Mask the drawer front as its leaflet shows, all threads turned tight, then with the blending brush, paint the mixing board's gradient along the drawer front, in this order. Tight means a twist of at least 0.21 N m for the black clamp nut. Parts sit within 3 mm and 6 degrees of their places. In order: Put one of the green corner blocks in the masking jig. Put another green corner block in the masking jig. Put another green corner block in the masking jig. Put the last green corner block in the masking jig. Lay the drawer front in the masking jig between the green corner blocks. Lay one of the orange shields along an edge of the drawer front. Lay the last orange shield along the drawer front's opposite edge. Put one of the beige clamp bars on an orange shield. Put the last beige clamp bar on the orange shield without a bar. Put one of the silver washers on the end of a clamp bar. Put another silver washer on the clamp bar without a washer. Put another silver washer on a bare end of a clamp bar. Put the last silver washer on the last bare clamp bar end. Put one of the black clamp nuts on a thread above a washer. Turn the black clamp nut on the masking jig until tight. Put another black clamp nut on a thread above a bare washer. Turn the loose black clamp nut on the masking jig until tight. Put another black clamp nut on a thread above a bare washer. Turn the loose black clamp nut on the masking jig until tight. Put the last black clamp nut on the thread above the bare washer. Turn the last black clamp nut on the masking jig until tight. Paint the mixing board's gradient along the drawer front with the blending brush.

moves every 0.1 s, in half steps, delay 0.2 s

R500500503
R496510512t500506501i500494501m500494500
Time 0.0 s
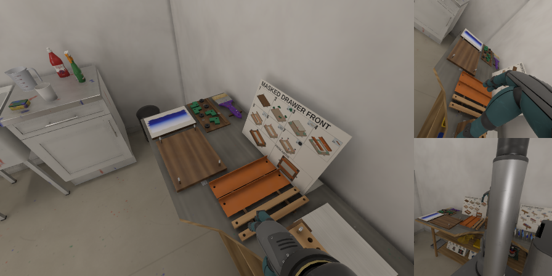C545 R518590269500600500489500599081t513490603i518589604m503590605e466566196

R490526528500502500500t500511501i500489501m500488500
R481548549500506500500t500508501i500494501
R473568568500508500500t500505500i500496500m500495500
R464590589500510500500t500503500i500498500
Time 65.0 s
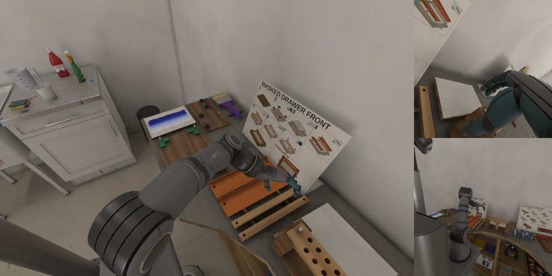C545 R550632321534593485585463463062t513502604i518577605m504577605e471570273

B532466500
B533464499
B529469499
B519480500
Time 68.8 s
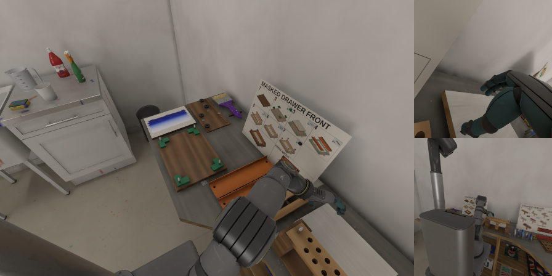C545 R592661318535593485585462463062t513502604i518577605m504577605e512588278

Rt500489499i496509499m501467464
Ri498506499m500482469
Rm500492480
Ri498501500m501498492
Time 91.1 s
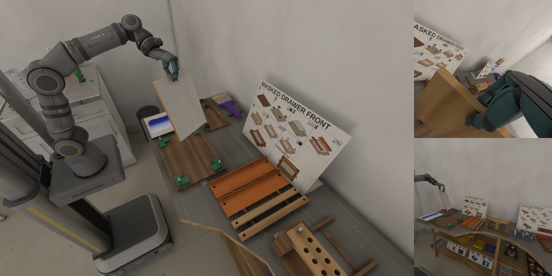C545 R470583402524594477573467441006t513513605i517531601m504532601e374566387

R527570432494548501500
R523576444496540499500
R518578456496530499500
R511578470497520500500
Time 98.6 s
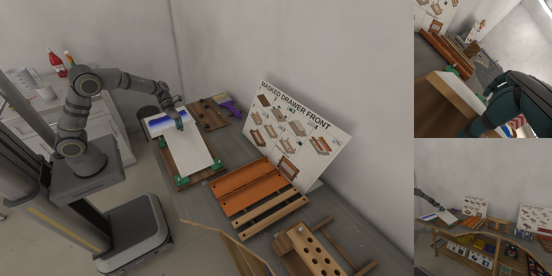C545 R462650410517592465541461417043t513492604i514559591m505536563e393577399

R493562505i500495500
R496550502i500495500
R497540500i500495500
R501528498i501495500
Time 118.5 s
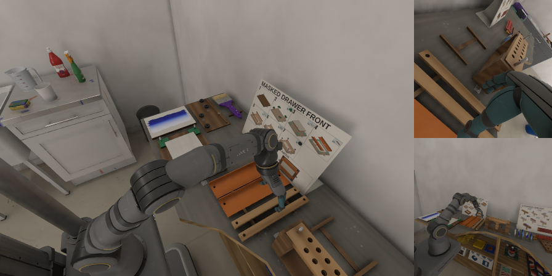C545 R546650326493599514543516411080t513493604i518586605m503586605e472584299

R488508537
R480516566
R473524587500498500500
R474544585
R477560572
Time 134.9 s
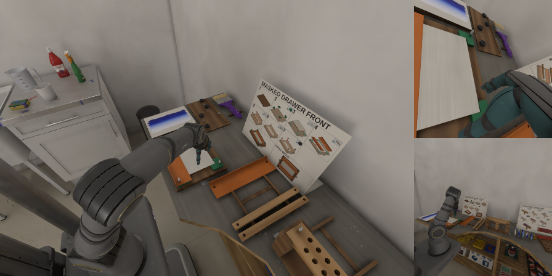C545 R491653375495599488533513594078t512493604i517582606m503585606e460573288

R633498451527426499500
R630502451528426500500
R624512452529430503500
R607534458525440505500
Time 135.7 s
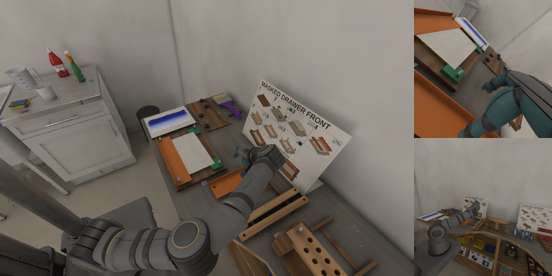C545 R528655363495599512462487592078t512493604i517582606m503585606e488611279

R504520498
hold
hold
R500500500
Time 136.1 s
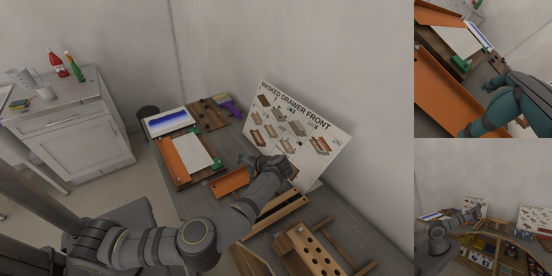C545 R531663361493599514456484588078t512493604i517582606m503585606e490617282

hold
R500502500
R500514500
R498530499
R498544499
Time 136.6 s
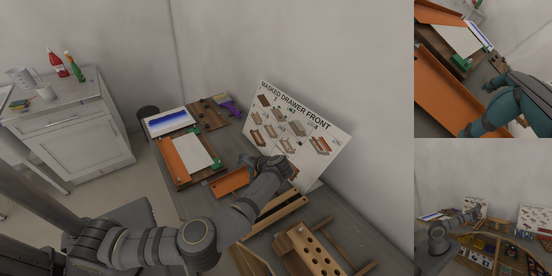C545 R532663361493599514456484588078t512493604i517582606m503585606e490617282

R500550497
R501546498e504528498
R500540500
R500526500
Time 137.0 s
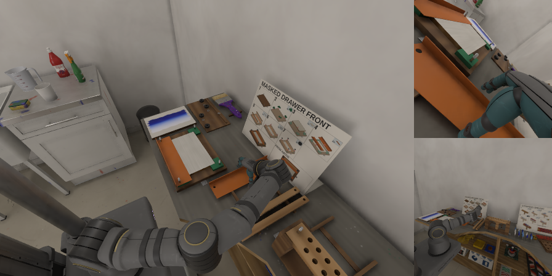C545 R531669361493599514456484588078t512493604i517582606m503585606e491619281

Ri501505498
Ri501505498
hold
hold
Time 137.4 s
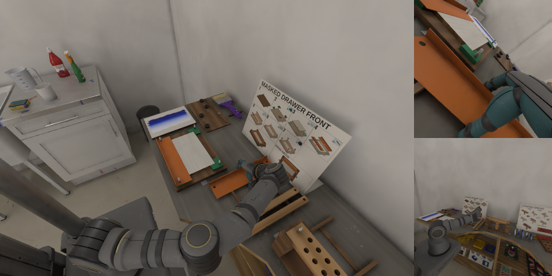C545 R531673361493599514456484588080t512493604i518585605m503585606e491622281

hold
Rt501504501m500498500
Rt501506501i500501500m500496500
Rt500506500m500496500
Rm500496500
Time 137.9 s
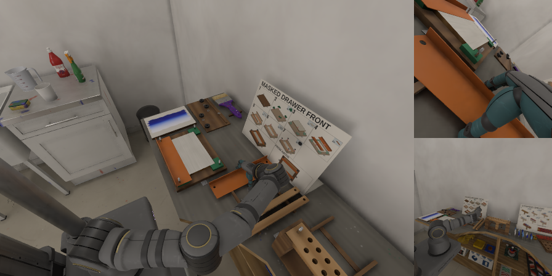C545 R531674361493599514456484588078t512495605i518587605m503585606e491623281

Rt500503500m500495500
Rt500504500
Rt500503501i500498501m500500499
Rt500508501i500495502m500499500
Rt500513500i499492502m500496500
Rt500515500i499492502m500495500
Rm500495500
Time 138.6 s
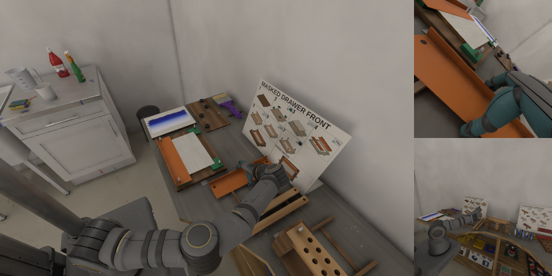C545 R532674361493599514456485588069t513501605i518586605m503580605e491623281

Ri500493502m500494500
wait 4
R498500499
hold
hold
hold
R500480500
R500460500
R500438500
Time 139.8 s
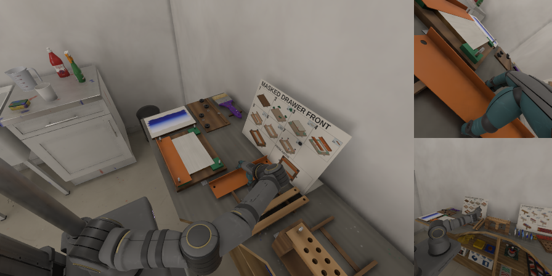C545 R531674361493599514456484589069t512502605i518586605m503580605e491623281

R497426500
R495416503498504499500
R490412510496512499500
R473422527490528497500
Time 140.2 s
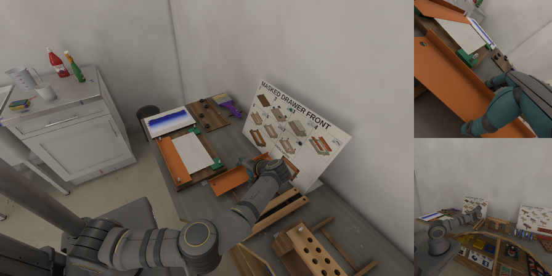C545 R531667361493599514456485588069t512502605i518586605m503580605e491619281

R455440546482546493500
R439464562477560494500e462404492
R430482570475568495500
R428494573478574498500
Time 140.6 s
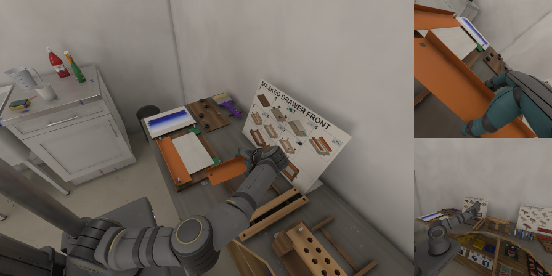C545 R529655364496599510466489593069t512501605i518586605m503580605e488610280

R426498574480576499500
R426500574484578500500
R428500575486578501500
R428498575490578502500
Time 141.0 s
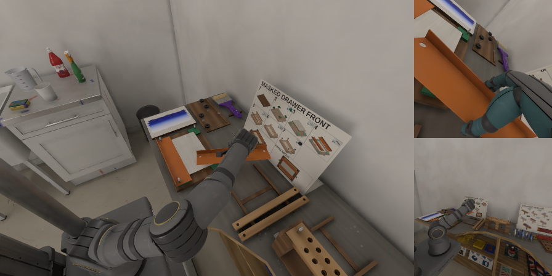C545 R518653375499600497501503600069t512501605i518586605m503580605e481594283

R428496575496580502500
R426494574503580497500t501515500i499494501
R428494573509580492500
R427492570517576485500
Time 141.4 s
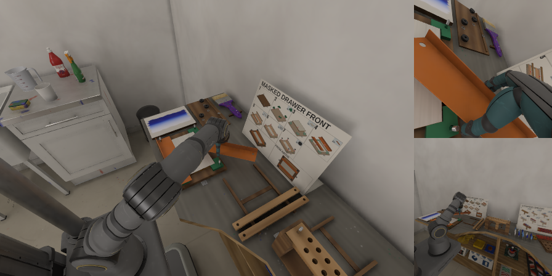C545 R507654386496599491540510591069t512501605i518586605m503580605e469582297

R431494565522572479500
R436498559524564473500e424490562
R445504551523556472500
R458514538517542475500
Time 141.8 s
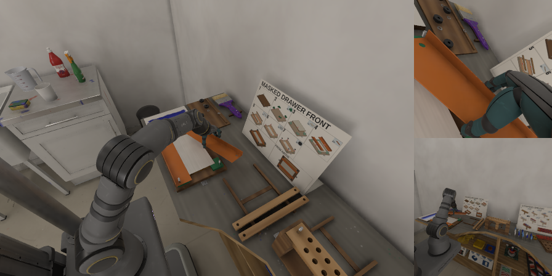C545 R496654396499600497573503568069t512501605i518586605m503579605e454576310

R473522527512530482500
R485520516
hold
hold
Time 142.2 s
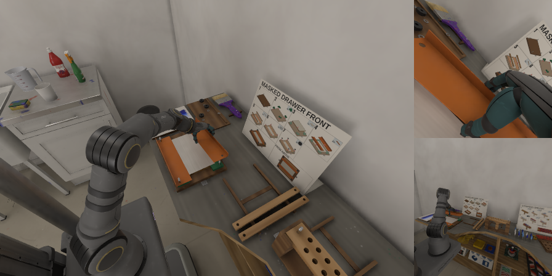C545 R489656403511599506587487547069t512500604i517585605m503579605e447576317

hold
hold
hold
R500506497503500500500
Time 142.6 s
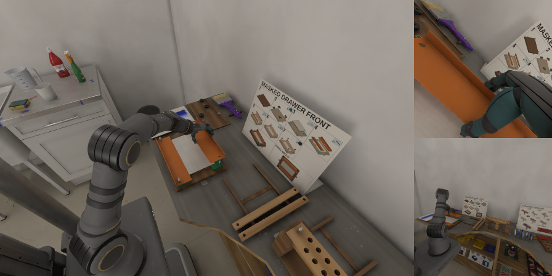C545 R488657405514599507589484544069t512500604i517585605m503579605e446577320

R500514497506500499500
R500522497507498498500
R500522497508498499500i500495501m500497500
R500518497
hold
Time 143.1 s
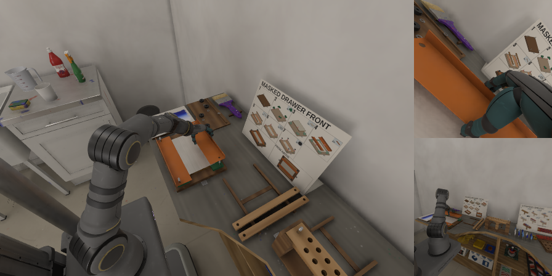C545 R488659405514599509588483544069t512500605i517585605m503579605e446577320

hold
hold
hold
hold
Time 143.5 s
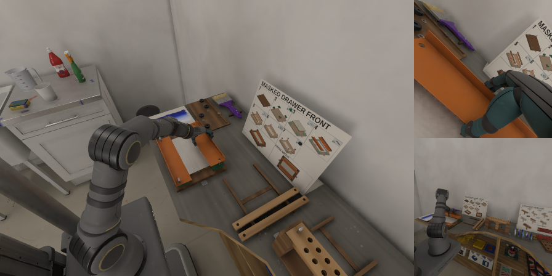C545 R488661405514598511588482544069t512500605i518586605m503579605e446578320

R503500497
R503502497
hold
R501504498
R501506498
R501508498
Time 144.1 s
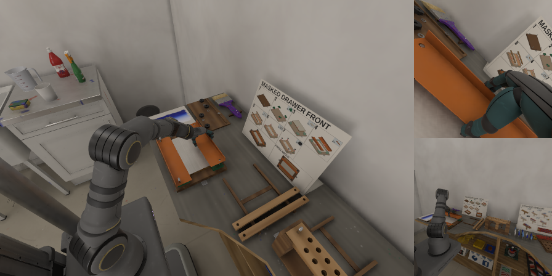C545 R488662404514598511588482544069t512500605i518586605m503579605e446578320

R501510498
R501510498
R501510498
hold
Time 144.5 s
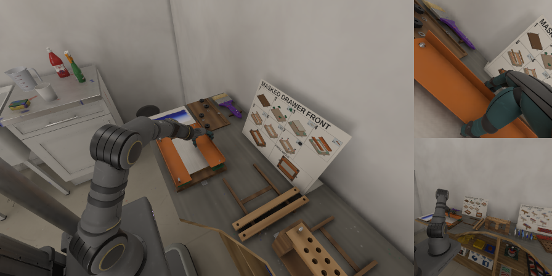C545 R488663404514598511588482544069t512500605i518586605m503579605e446578321

hold
hold
hold
R501504498500502503500
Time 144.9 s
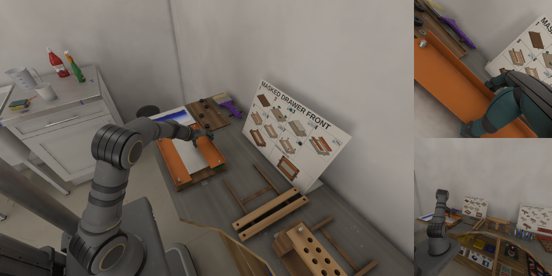C545 R488665404514598511588482544069t512500605i518586605m503579605e447579321

R501510498498502506500
R503514500496502512500
R503514500493500518500i500496501
R506512499492500519500
R506508499492500519500
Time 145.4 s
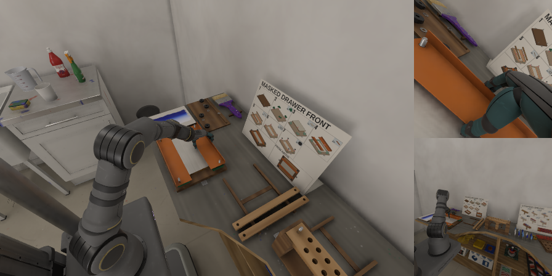C545 R488666404511599510589486543069t512500605i518585605m503579605e447579322

hold
hold
hold
hold
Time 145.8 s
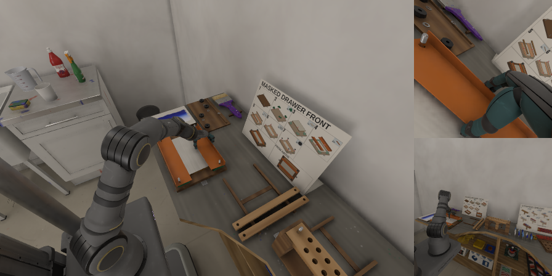C545 R488668404502600506590495544069t512501605i518586605m503579605e451581322

hold
Rt500512500i500497501
Rt500504500i500499500m500499500
Rt500499500i500501500m500501500
Rt500498500i500501499m500501500
Rt500499500m500502500
Rt500499500m500503500
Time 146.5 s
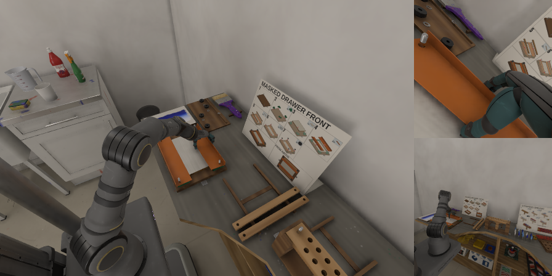C545 R488668404501600506590496544072t512498604i518586605m503580605e451581322

Rt500497500i500502499m500505500
Ri500504499
hold
Rt501498500m500502500
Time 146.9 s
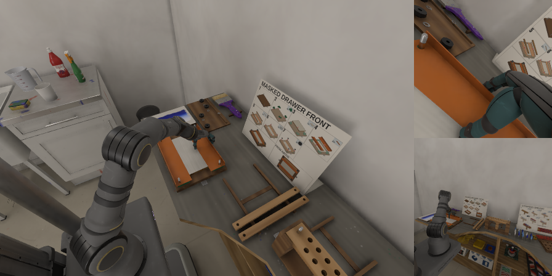C545 R488668405502600506590496544075t512496604i518584606m503583606e451581322

Rt501498500i500502499
hold
Rt500499500
R500488500i500501500
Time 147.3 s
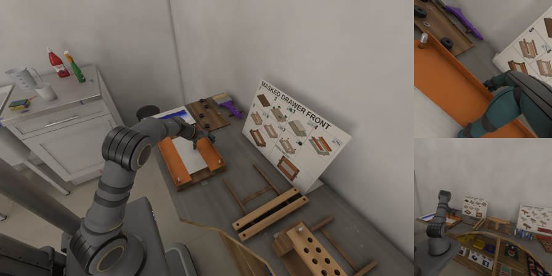C545 R488668404502600506590496544081t513493604i518587605m503586606e451581322

R501476498i500501500m501501500
R501466498
R501466498
R501474498
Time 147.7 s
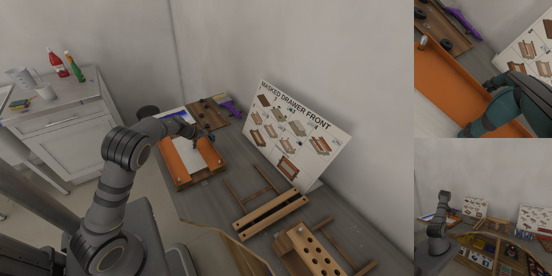C545 R488666405502600506590496544081t513492604i518586605m503586606e451581322

R501486498499500502500
hold
hold
hold
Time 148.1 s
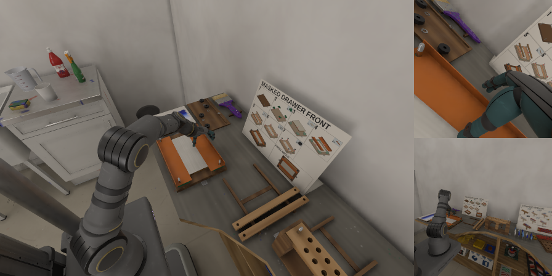C545 R488663405501600506590496544081t513492604i518586605m504587606e450579320

hold
R501482498t500505500i500499500m500498499
R505464494500502500500t500510501i500493500m500492500
R517446475500512500500t500513500i500490500m500488500
R535442454500526500500t500512500m500488500
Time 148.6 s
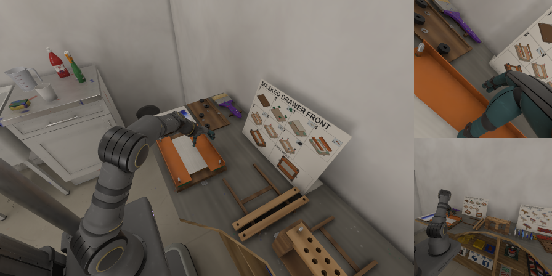C545 R488662404501600505590497544080t513493604i518586605m504586605e450579320

R558456423499544502500t500511500i500492499m500488500
R577474400499558502500t500511500i500490500m500488500
R591488383497568500500t500506500i500489500m500490500
R598496374497574500500t500504500i500495500m500495500
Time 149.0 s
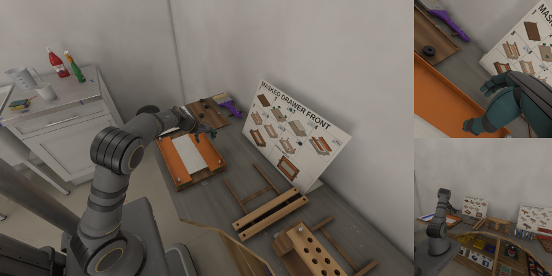C545 R492655399502600505594497534054t513508605i518575605m504573605e449576316

R602498369496576502500t500503500i500495500m500497500
R600498368497576503500i500498500
R600498368497576503500t500507499i500495499m500497499
R600498368499576502500t500501500i500499500m500499500
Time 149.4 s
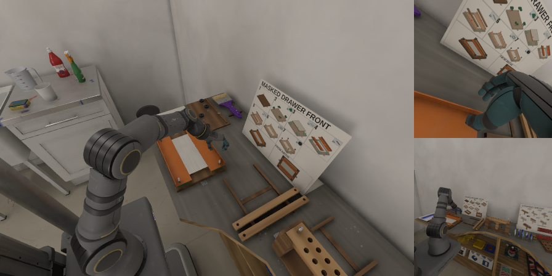C545 R506653382502600503600498499038t513514605i518565605m504564605e449575313

R600500368499576502500
R600500368499576502500m500501500e548520492
R600500368497576503500
R602500369497576503500t500499500
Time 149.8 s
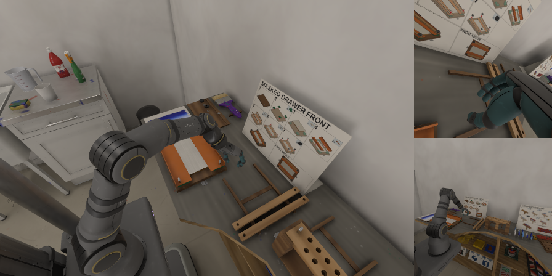C545 R521653362502600502592499461032t513518604i518563605m504562605e453575311

R599502369497574503500
R596504377499570502500
R579520394499560502500
R563536417500546500500
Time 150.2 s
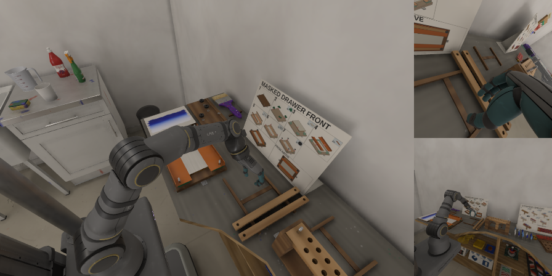C545 R537653343501600501570500428034t513516605i518563605m504563605e461580310

R540548445500530500500
R522546469
R510534485
hold
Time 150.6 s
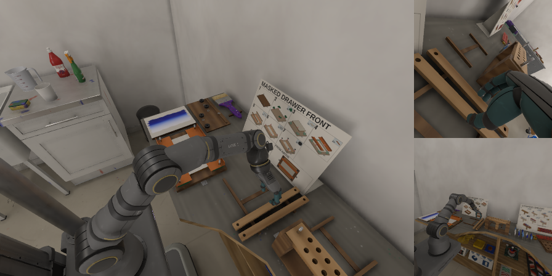C545 R547657329500600500547500412034t513516605i518563605m504563605e470587310

R501508498
hold
hold
hold
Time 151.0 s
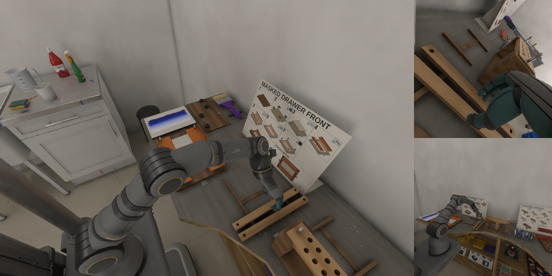C545 R549662327500600500544500410034t513516605i518563605m504563605e471589311

R501514498
R503530497500498500500
R502544494
R502550494
R501546496500498500500
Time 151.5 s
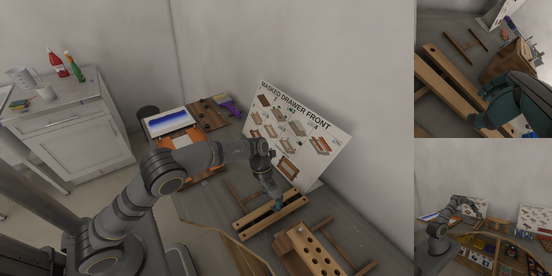C545 R549663327500600500545500411034t513516605i518563605m504563605e472590311

R500540497
R501526498
hold
hold
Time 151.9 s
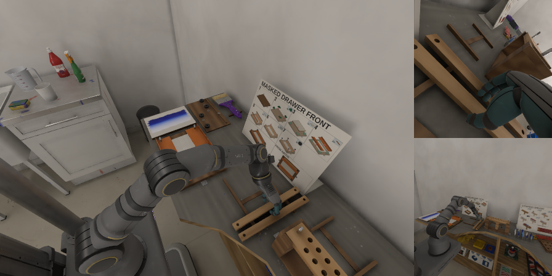C545 R549670327500600500546500411034t513516605i518563605m504563605e473592312

hold
Rm499503502
Rm499504502
Rt500503500i500497500m500501502
